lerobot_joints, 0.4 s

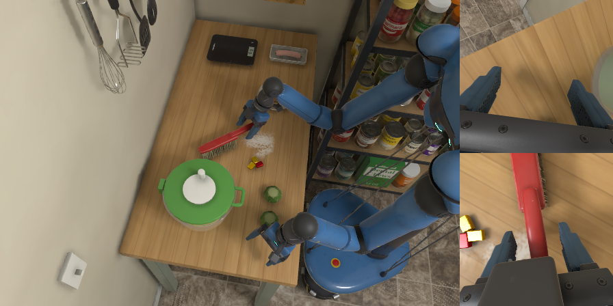R joints -4 26 103 15 -105 -28, 621 -118 59, 36 28 -89, 63 -78 1, 62. L joints 17 9 131 0 -110 -142, 498 343 71, 48 15 -87, 74 -59 31, 94. Torso joints 635. Camera 551 688 1275, 8 -49 -87, -98 -17 1
{"right_j1.pos": -4.2, "right_j2.pos": 25.5, "right_j3.pos": 103.1, "right_j4.pos": 15.3, "right_j5.pos": -104.7, "right_j6.pos": -27.8, "right_grip.pos": 66, "left_j1.pos": 16.9, "left_j2.pos": 8.7, "left_j3.pos": 131.0, "left_j4.pos": 0.0, "left_j5.pos": -109.6, "left_j6.pos": -141.6, "left_grip.pos": 100, "t1.pos": 635.3}

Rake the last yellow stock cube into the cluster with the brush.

{"right_j1.pos": -1.5, "right_j2.pos": 25.8, "right_j3.pos": 115.9, "right_j4.pos": 17.6, "right_j5.pos": -112.3, "right_j6.pos": -26.4, "right_grip.pos": 66, "left_j1.pos": 16.9, "left_j2.pos": 8.7, "left_j3.pos": 130.9, "left_j4.pos": 0.0, "left_j5.pos": -109.6, "left_j6.pos": -141.6, "left_grip.pos": 100, "t1.pos": 635.2}
